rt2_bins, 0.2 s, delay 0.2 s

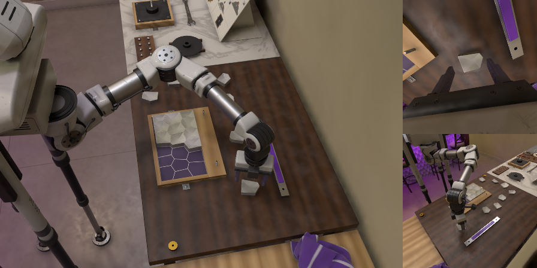R 789 -85 55, -1 1 -100, 97 -24 -2, 73. Base. Camera 574 -752 1154, 5 62 -78, 100 -8 0

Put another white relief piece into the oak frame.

0 128 128 128 128 128 128 85 128 128 128
